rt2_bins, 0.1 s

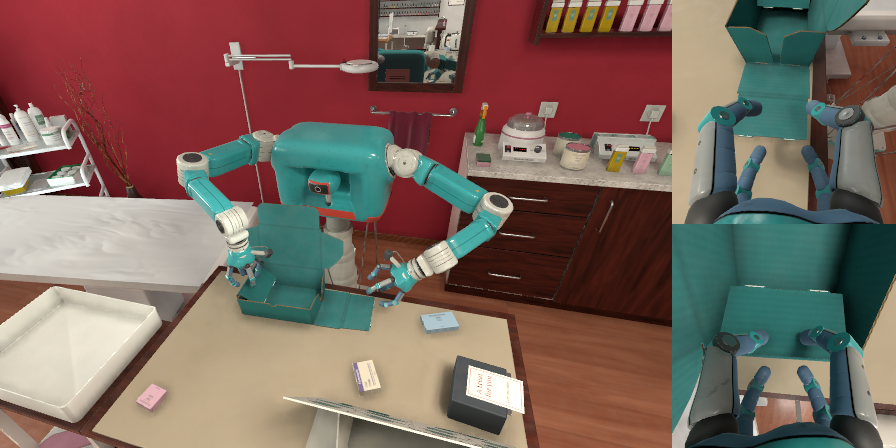R 507 -122 92, -2 1 -100, 82 -57 -2, 50, tips 0 -32 123, 32 0 123, 0 32 124, -31 0 123. L 432 270 84, 14 -76 -64, -60 -58 55, 66, tips 0 40 123, 40 0 123, 0 -40 123, -39 0 123. Base. Camera 1163 422 817, -78 -29 -56, -32 95 -4

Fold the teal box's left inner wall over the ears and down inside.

0 128 128 128 128 128 128 153 128 128 127 128 128 128 128 128 128 128 128 128 128 130 125 143 131 127 121 128 128 128 128 128 128 128 128 128 128 128 128 128 128 128
